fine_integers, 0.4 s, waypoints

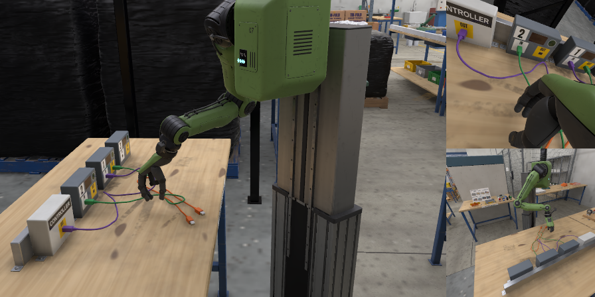R 268 -293 68, 0 25 -97, 51 -83 -21, 32, tips 15 24 124, 24 71 126, 6 71 125, -10 40 66. Base. Camera 700 799 645, -50 -80 -35, -84 54 -2
26785,-29300,6755,-27953,-7713,-991,3194,1455,2366,12419,2387,7068,12556,624,7053,12509,-994,4041,6556,0,0,0

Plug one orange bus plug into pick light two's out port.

24162,-26143,6559,-25790,-14383,-739,3230,1408,2322,12354,2433,7100,12556,622,7058,12506,-996,4052,6478,-8,0,-3
